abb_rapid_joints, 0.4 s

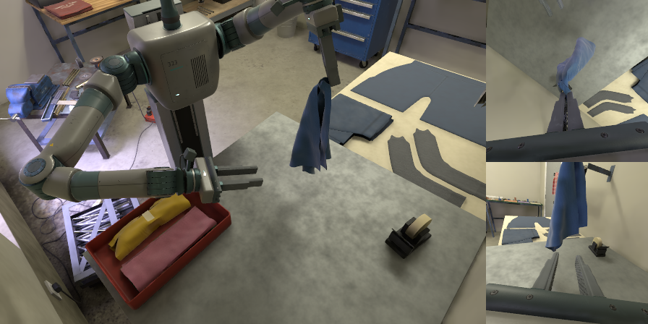R joints 77 52 -78 107 -55 28 -45, 658 -73 212, 29 92 -28, 95 -30 0, 37. L joints 125 22 -88 74 -85 102 -69, 697 138 462, 40 8 -91, -79 53 -31, 3. Torso joints 657. Base. Camera 1130 -391 887, -58 35 -73, 56 83 -5
T_ROB_R: MoveAbsJ [77.1,52.2,-77.5,106.8,-54.5,27.7,-44.8], vmax, fine, tool0;
T_ROB_R: g_MoveTo 37.3;
T_ROB_L: MoveAbsJ [125.0,21.7,-87.7,74.4,-84.6,102.2,-69.0], vmax, fine, tool0;
T_ROB_L: g_MoveTo 3.0;
Set_torso [657.3];
Set_base [0.0,0.0,0.0];

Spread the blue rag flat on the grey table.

T_ROB_R: MoveAbsJ [75.2,50.6,-74.1,103.1,-50.7,32.0,-49.4], vmax, fine, tool0;
T_ROB_L: MoveAbsJ [124.3,21.6,-87.0,74.3,-84.2,102.8,-82.9], vmax, fine, tool0;
T_ROB_L: g_MoveTo 0.9;
Set_base [-0.1,-0.1,0.0];
